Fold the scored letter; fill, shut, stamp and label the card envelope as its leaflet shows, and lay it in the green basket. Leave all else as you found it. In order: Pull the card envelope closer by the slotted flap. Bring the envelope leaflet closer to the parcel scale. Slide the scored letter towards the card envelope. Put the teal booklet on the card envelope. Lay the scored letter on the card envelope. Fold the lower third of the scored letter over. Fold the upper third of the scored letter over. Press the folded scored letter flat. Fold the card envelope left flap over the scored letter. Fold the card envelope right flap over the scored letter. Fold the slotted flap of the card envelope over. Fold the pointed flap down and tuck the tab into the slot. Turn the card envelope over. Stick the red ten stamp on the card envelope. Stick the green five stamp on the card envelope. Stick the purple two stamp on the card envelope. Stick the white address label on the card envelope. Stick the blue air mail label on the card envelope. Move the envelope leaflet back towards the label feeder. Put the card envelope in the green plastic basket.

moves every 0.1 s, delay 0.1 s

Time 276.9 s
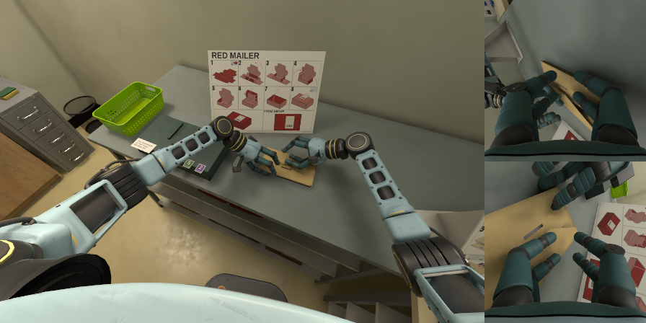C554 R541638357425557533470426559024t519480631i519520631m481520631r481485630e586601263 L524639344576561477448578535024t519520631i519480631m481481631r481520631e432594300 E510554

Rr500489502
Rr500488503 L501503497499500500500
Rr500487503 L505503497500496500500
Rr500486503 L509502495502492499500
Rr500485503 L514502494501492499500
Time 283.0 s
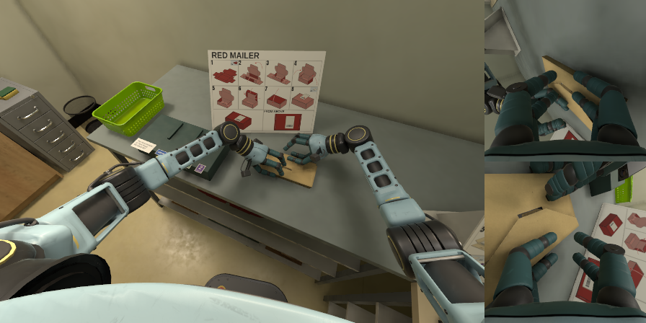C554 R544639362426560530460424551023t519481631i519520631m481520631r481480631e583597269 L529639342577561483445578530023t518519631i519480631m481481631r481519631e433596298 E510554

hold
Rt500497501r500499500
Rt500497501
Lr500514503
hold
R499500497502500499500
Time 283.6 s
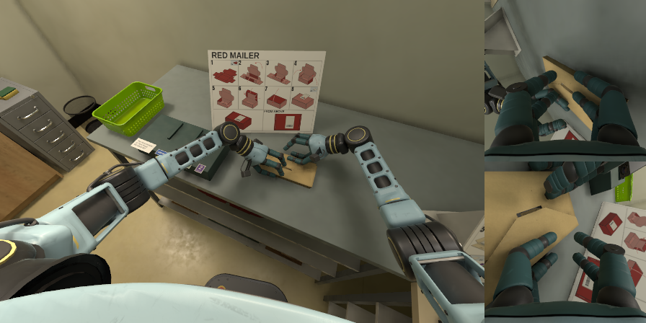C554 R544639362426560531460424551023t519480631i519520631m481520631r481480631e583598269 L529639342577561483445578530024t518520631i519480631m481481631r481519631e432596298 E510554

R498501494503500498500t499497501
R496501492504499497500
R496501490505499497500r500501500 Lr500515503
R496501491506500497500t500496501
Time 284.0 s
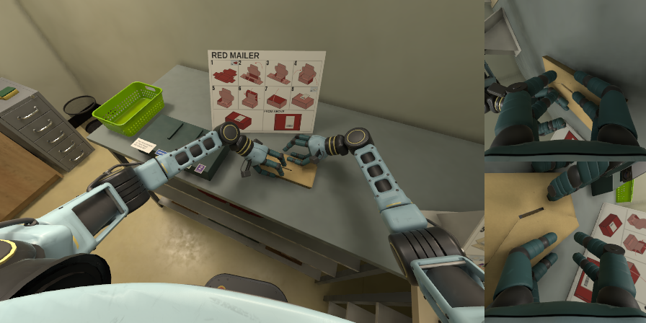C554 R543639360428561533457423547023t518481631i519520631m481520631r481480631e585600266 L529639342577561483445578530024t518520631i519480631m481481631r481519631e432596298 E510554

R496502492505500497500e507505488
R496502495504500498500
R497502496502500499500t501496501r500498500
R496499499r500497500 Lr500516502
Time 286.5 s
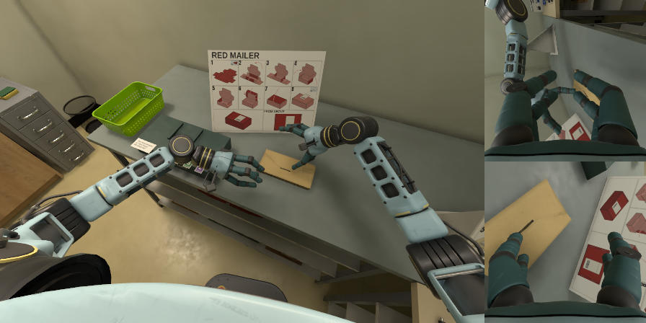C554 R542627356453579540470443576112t519431629i519569630m481569629r481431630e591598262 L505618320595526480476596511024t518520631i519480631m481480631r481521631e401598276 E510554

R504503491487517494500 L461474464491497479500
R504503490487518494500 L464475466491498480500
R504503490487518494500 L475483476493499486500
R504503491487518494500 L488491487
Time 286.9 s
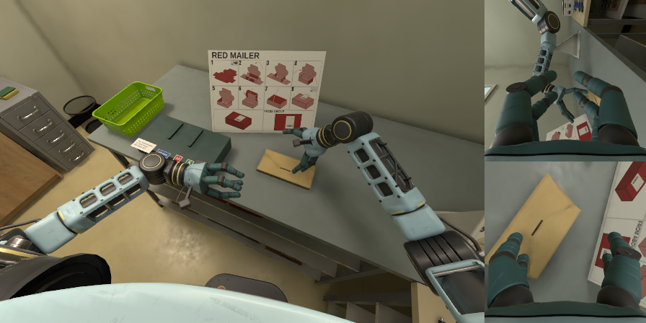C554 R544629353468588536484458589112t519431629i519569630m481569629r481431630e590597264 L493610310598503482497600501024t518520631i519480631m481480631r481521631e392595261 E510554

R504503492487518494500
R504504492487518494500 L500499499
R504503491487518494500 L500499499500500499500
R504503490488518495500
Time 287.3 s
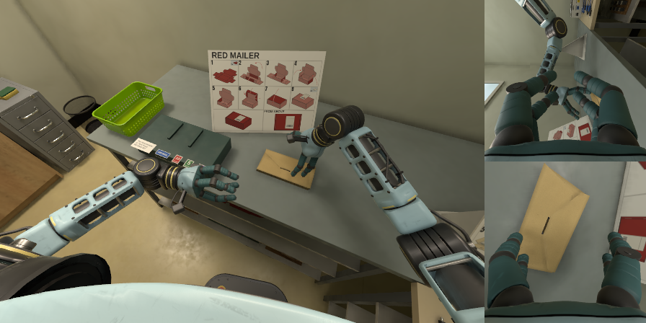C554 R546630350481594527503473596112t519431629i519569630m481569629r481431630e587596268 L492609309598500482500600500024t518520631i519480631m481480631r481521631e391595259 E510554

R504503490488517495500
R504504491487517494500 L500500499
R505504492487518494500
R504504492487518494500
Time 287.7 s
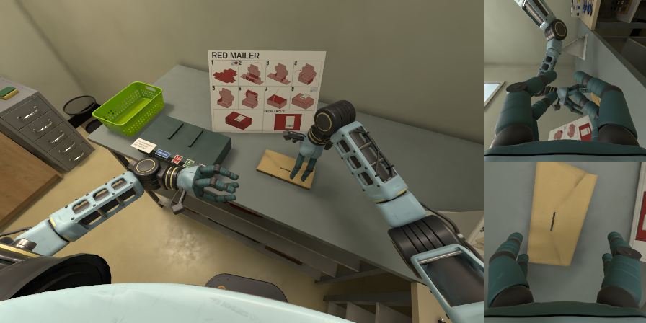C554 R547632347492599515522488597112t519431629i519569630m481569629r481431630e583595271 L492609309598500482500600500024t518520631i519480631m481480631r481521631e391595259 E510554

R505503491487518494500
R504503491488516494500
R503502494492511496500
R502501497496506498500
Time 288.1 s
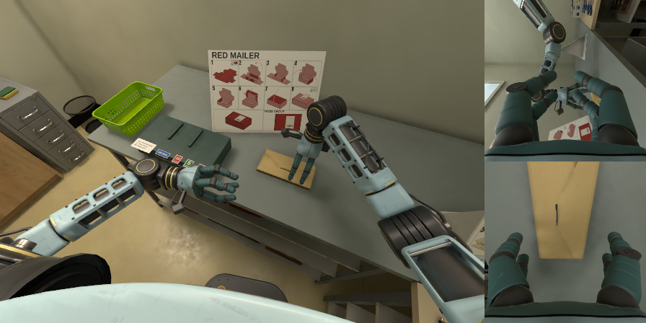C554 R549633344500600501540499592112t519431629i519569630m481569629r481431630e579594275 L492609309598500482500600500024t518520631i519480631m481480631r481521631e391595259 E510554

R501500498
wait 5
L501500498
hold
hold
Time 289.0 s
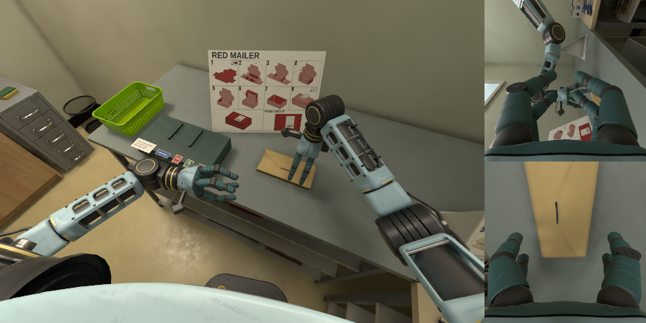C554 R549633344500600500542500591112t519431629i519569630m481569629r481431630e579594275 L492609308598500482500600500024t518520631i519480631m481480631r481521631e391595259 E510554

hold
R498511498 L500499499t500506500i500494500m500493500r500506500
R497522498500499500500 L500498499t500518500i500482500m500482500r500518500
R496527498 Lt500529500i500471500m500471500r500528500
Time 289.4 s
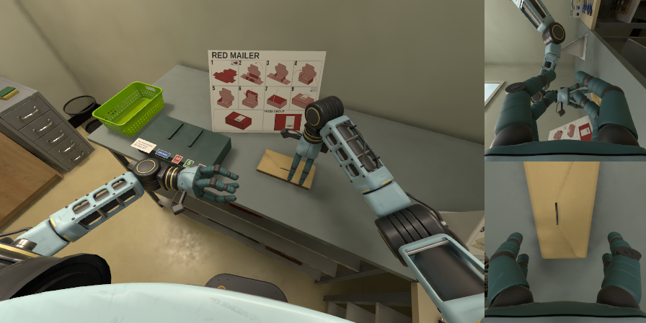C554 R548636344500600500542500591112t519431629i519569630m481569629r481431630e578595274 L492609308598500482500600500037t518527631i519474631m481474631r481527631e391595259 E510554

R497523499 L501500499t500535500i500464500m500464500r500535500
R499518499 Lt500529499i500469499m500470499r500531499e499498503
R500514498 Lm500480499
R501509498
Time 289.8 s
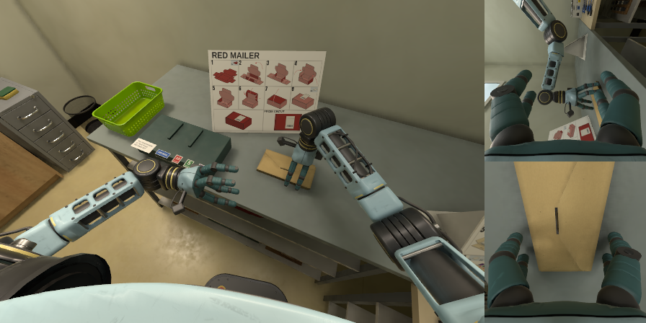C554 R548644344500600500541500591112t519431629i519569630m481569629r481431630e577596273 L492609308598500482500600500111t518565631i519437632m481438631r481563632e391595260 E510554

hold
R500501499 Lr500501500
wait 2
Rt500504502i500492502m500495502r500505502
R501498499t500510502i500486502m500489502r500511502
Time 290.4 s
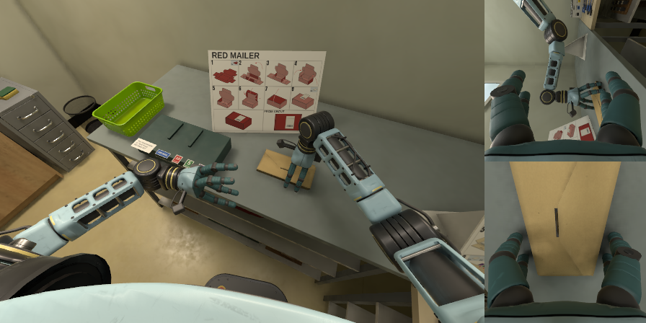C554 R548645344500600500541500591112t519431629i519569630m481569629r481431630e577597273 L492609308598500482500600500112t518566631i519434631m481434631r481566631e391595260 E510554

Rt500510501i500488501r500511501
R501499499t500513500i500489499m500487500r500512500
Rt500503500i500499500m500498500r500501500
R500499499t500502502i500494502m500495502r500505502
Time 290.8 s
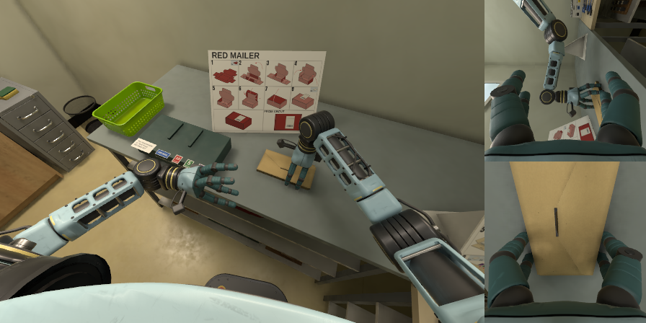C554 R548645344500600500541500591098t519443631i519557631m481557631r481443631e577597273 L492609308598500482500600500112t518566631i519434631m481434631r481566631e391595260 E510554

R500499499t500505502i500487503m500489503r500511503
R500498499t500508502i500485503m500487503r500513503
R500488499m500489502
R500475499501499501500i500487502
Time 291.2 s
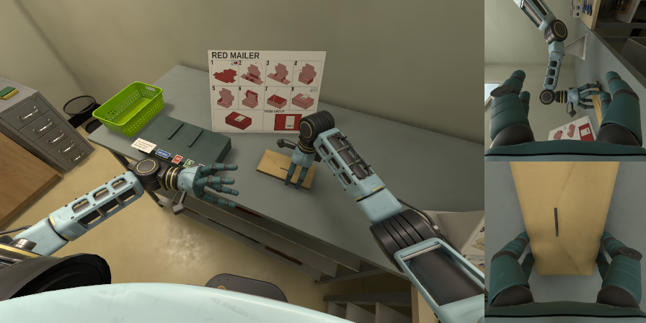C554 R548645344500600500541500591096t519443632i519556632m481556632r481443632e577596273 L492609308598500482500600500112t518566631i519434631m481434631r481566631e391595260 E510554

R498469497505496503500i500488502
R496470494509492505500
R494478492512489506500
R492485491514488507500
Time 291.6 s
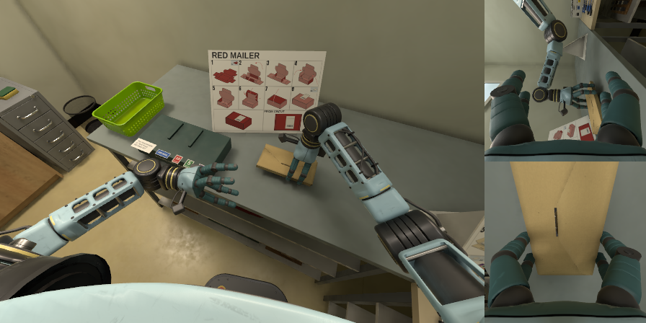C554 R546635343496600507536495593096t519443632i519555632m481556632r481443632e581597270 L492609308598500482500600500112t518566631i519434631m481434631r481566631e391595260 E510554

R492489491514487508500
R492491491515487508500
R492491491515486508500e519507477
R492491491515486508500
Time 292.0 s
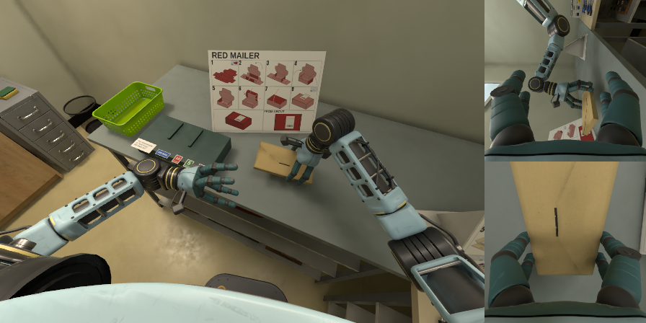C554 R543631341485596523522480596096t519443632i519555632m481556632r481443632e587601262 L492609308598500482500600500112t518566631i519434631m481434631r481566631e391595260 E510554

R492491491515486509500
R491491491515487509500
R492491491515487508500
R492491492515487508500
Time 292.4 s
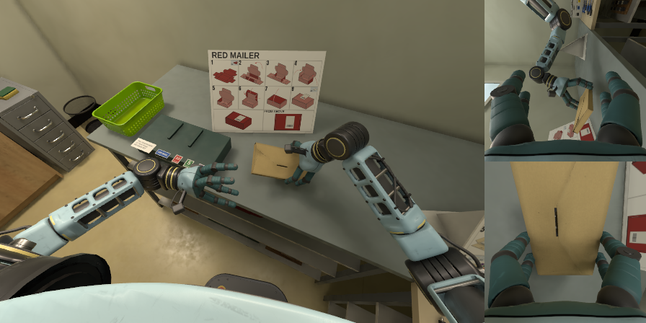C554 R540627338471588537509464593096t519443632i519555632m481556632r481443632e593603254 L492609308598500482500600500112t518566631i519434631m481434631r481566631e391595260 E510554

R492492492515486508500
R492492492515486508500
R492492492515486508500
R491491492515487508500
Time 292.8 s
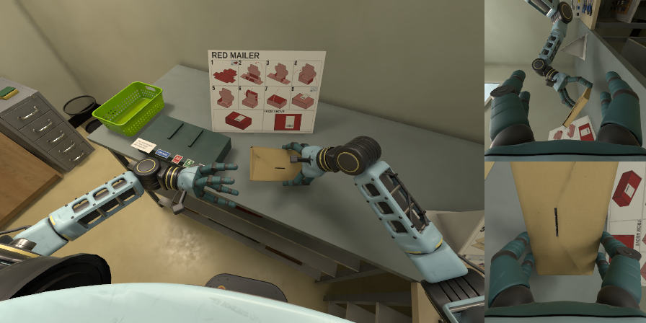C554 R536624336456577546498448586096t519443632i519555632m481556632r481443632e597603246 L492609308598500482500600500112t518566631i519434631m481434631r481566631e391595260 E510554

R491492492515487509500
R492492492515487509500
R492492492515486508500
R492492493515486508500
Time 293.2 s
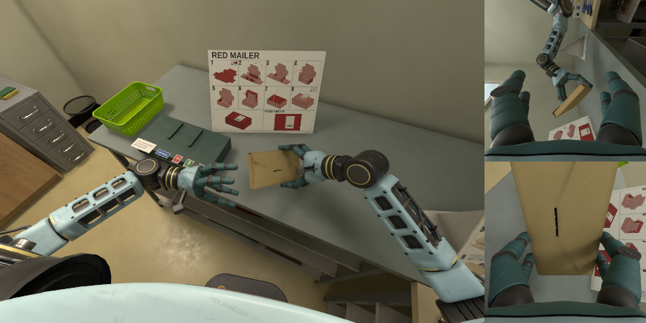C554 R533621334441563550491433574096t519443632i519555632m481556632r481443632e600603239 L492609309598500482500600500112t518566631i519434631m481434631r481566631e391595260 E510554

R491492493515486508500
R491492493515487508500
R491492493515487508500
R492492493515487508500
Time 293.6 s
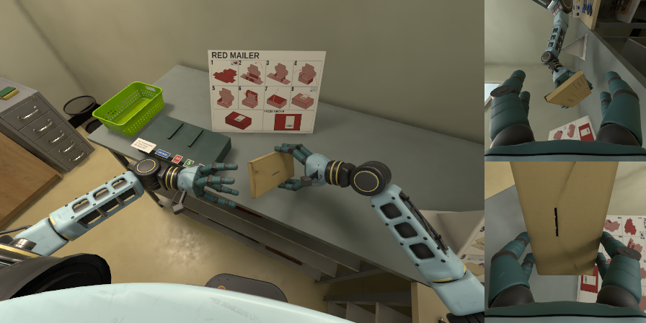C554 R529618331428548549487420558096t519443632i519555632m481556632r481443632e601603235 L492609309598500482500600500112t518566631i519434631m481434631r481566631e391595260 E510554

R492492493515486509500
R491491493515486509500
R491492493516487508500
R491491493516487508500
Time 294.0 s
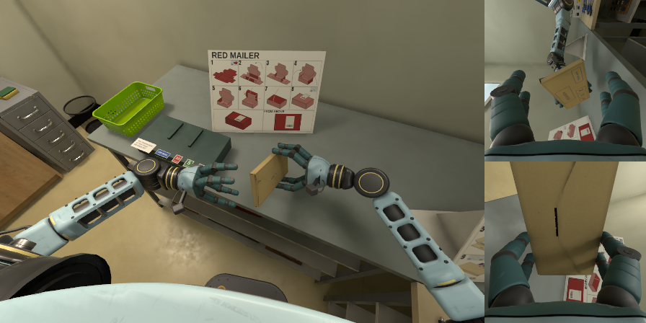C554 R526615329416532544487410541096t519443632i519555632m481556632r481443632e598606233 L492609309598500482500600500112t518566631i519434631m481434631r481566631e391595260 E510554

R491492493516487508500
R491491493515486508500
R491491493515486508500
R491491494515486508500
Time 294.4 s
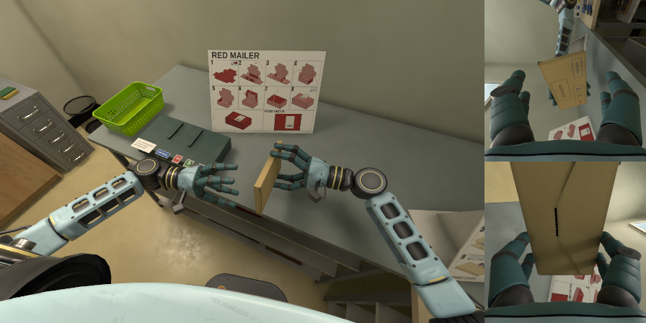C554 R523612327407516534491403521096t519443632i519555632m481556632r481443632e593609235 L492609309598500482500600500112t518566631i519434631m481434631r481566631e391595260 E510554

R491492494516487508500
R491492494515488508500
R494494495510491506500
hold
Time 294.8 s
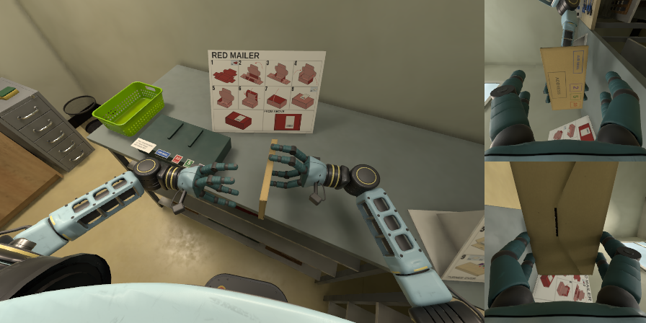C554 R519609325402502520499400502096t519443632i519555632m481556632r481443632e587611238 L492609309598500482500600500112t518566631i519434631m481434631r481566631e391595260 E510554

hold
hold
hold
L518499496
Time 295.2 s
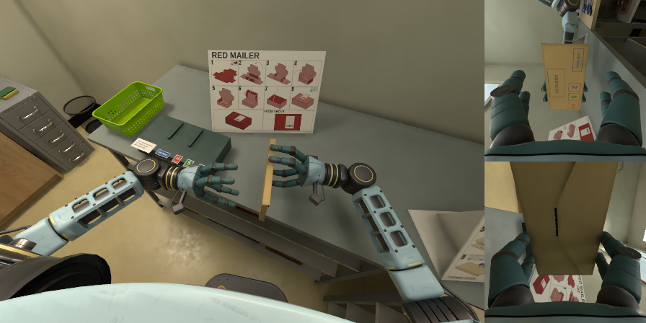C554 R519608324402499518501400500096t519443632i519555632m481556632r481443632e587611239 L492609309598500482500600500112t518566631i519434631m481434631r481566631e391595260 E510554

L536498493
L546498491
L544498491
L535498493
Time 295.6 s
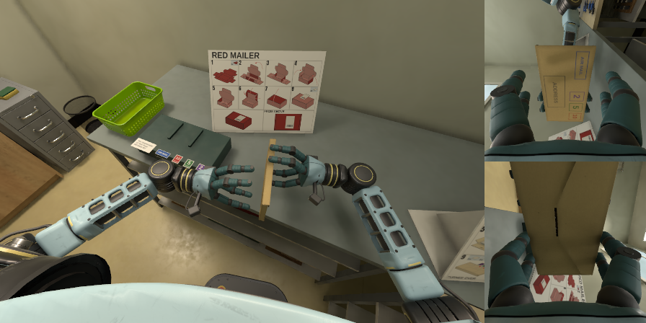C554 R519608324402500518501400500096t519443632i519555632m481556632r481443632e587611239 L506609306598499482500600500112t518566631i519434631m481434631r481566631e397600263 E510554

L525499494
L514499496
hold
hold
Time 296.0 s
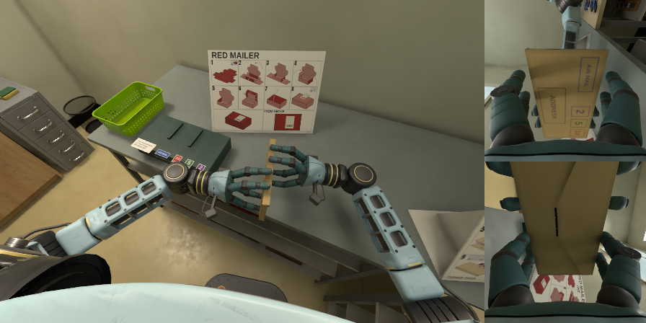C554 R519608324402500518501400500096t519443632i519555632m481556632r481443632e587611239 L512608305598500482500600500112t518566631i519434631m481434631r481566631e401603264 E510554

hold
Lt500494501i500506500m500506500r500494500
L500499499t500487501i500512500m500512500r500488500
Lt500487500i500512500m500512500r500488500
L500500499i500507500
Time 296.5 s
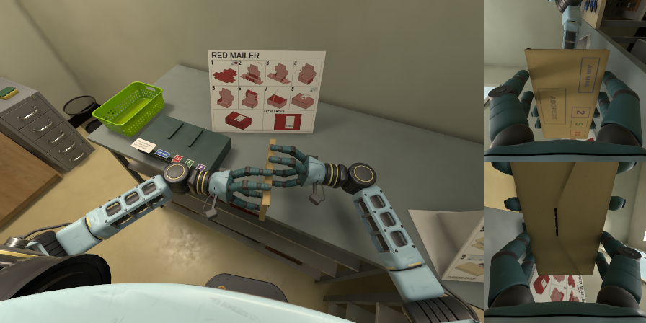C554 R519608324402499518501400500096t519443632i519556632m481556632r481443632e587611239 L512608305598500482500600500097t518556631i519443631m481443631r481557631e400603264 E510554

Ri500486502 Lt500500501i500502502m500501502r500498502
Lt500497502i500509503m500507503r500493503
Lt500494502i500513503m500512503r500489503
Lt500493502i500512502m500511502
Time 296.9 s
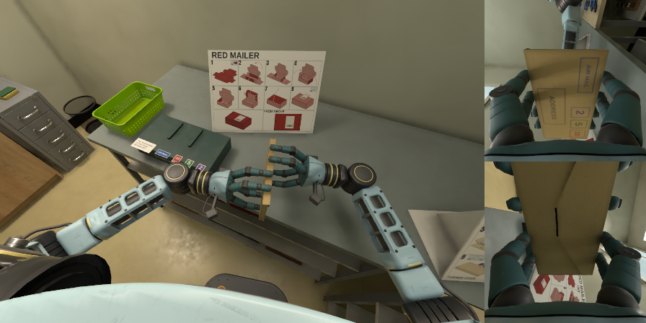C554 R519608324402499518501400500095t519444632i519555632m481555632r481443632e587611239 L512608305598500482500600500096t518556632i519444632m481444633r481557632e401603264 E510554

Li500511502r500489502
Rt500505501i500490502m500493501r500509502 Lm500509502
Rt500502501i500497501m500498501r500503501
Rt500499500i500501500m500501500r500499500
Rt500497500i500503500m500503500r500497500
R502500499t500495500i500505500m500505500r500495500
R517500497501500499500t500489498i500512498m500511498r500489497
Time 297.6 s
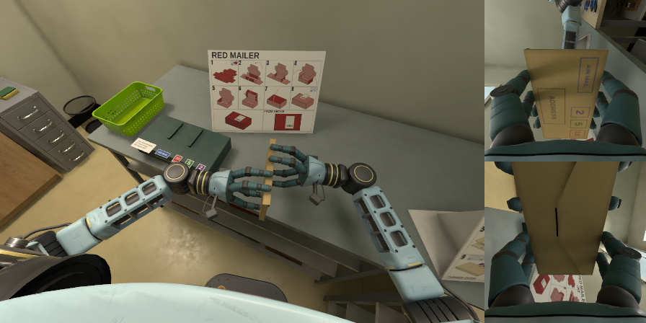C554 R519608324402499518501400500103t519440632i519559632m481559632r481440632e587611239 L512608305598500482500600500096t518556632i519444632m481444633r481556632e401603264 E510554

R534500496t500491498i500510498r500492498 L500500500501501501500
R546500500500500496500i500506498r500494498 L499502503505505503500
R549501507500500494500i500502499 L499504506510509506500e503494522
R548502516501500491500m500502499 L498505509514512507500e505493528
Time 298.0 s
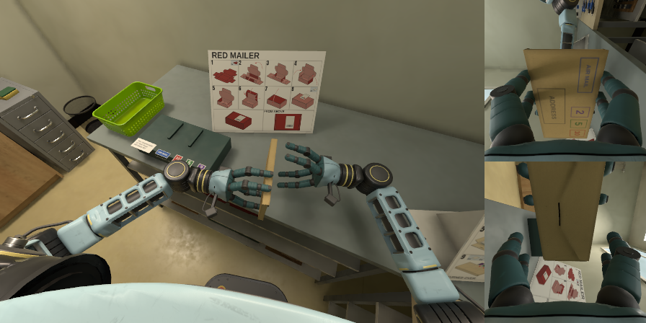C554 R533609325402503518496400500112t519431630i519568630m481568630r481432630e592609239 L512609306597504478497600505096t518556632i519444632m481444633r481556632e401602268 E510554

R545503522501500489500m500501499 L498506510515513508500
R544503525502500488500 L498505510515513508500
R543502526502500487500 L498505509516513509500
R543502526501500487500 L498505509516513509500
